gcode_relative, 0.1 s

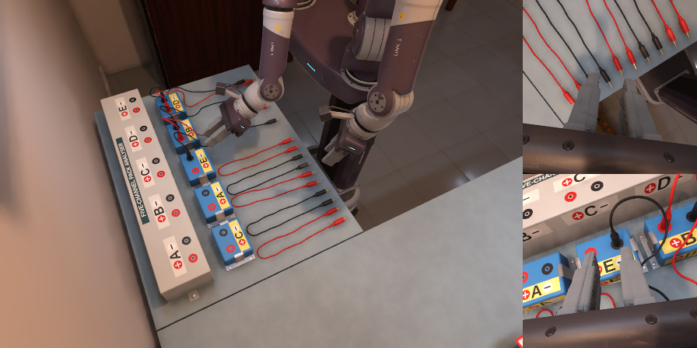R 476 100 122, 78 -10 -61, -17 -98 -6, 25. L 245 337 197, 25 -23 -94, -67 -74 1, 25. Base. Camera 613 705 870, -24 -49 -84, -90 44 0

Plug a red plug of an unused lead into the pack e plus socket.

T1 G91 G1 X-6.8 Y1.3 Z0.2 A3.4 B2.8 C2.3 S25.1
